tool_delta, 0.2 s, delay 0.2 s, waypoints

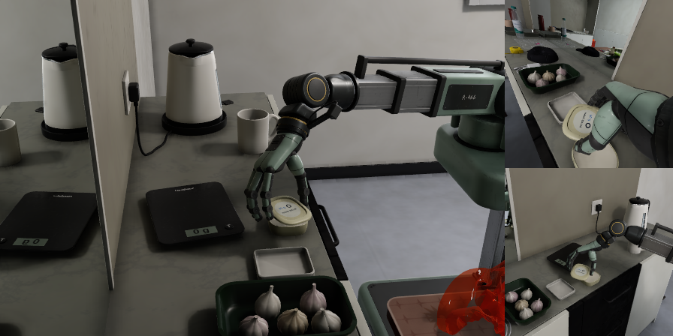R 63 583 1000, 19 93 -32, -80 -4 -60, 80, tips 14 4 124, 21 92 125, 4 106 124, -12 101 121. Camera 1506, 0 45 89, 100 0 0

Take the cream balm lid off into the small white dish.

R519522509512492466485t501510500i500490500m500500500r500500500
